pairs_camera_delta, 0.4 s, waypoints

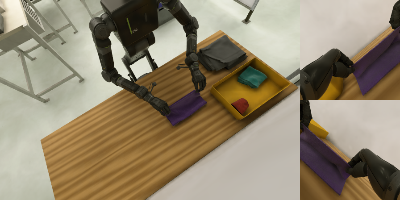R 126 75 962, 60 63 49, 53 14 -84, 0, tips 15 38 125, 20 51 126, 4 49 125, -12 46 122, -28 49 109. L 332 -66 983, 25 86 44, -9 -43 90, 0, tips 17 -39 125, 23 -52 126, 4 -47 124, -13 -47 121, -27 -49 110. Base. Camera 1786, -14 -40 -91

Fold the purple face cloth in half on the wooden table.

R: position x=-5 y=-2 z=+11 rotation rx=+0.1 ry=-0.2 rz=+0.0 thumb thumb_x=+3 thumb_y=+30 thumb_z=-13 index index_x=-1 index_y=-17 index_z=-7 middle middle_x=+0 middle_y=-7 middle_z=-4 little little_x=+0 little_y=+0 little_z=+0 | L: position x=-4 y=-2 z=+15 rotation rx=+0.3 ry=-0.1 rz=-0.1 thumb thumb_x=+1 thumb_y=-27 thumb_z=-12 index index_x=-4 index_y=+18 index_z=-8 middle middle_x=+1 middle_y=+5 middle_z=-3 ring ring_x=+0 ring_y=+0 ring_z=+0 little little_x=+0 little_y=+0 little_z=+0 | base forward=+0 left=+0 turn_left=+0.0
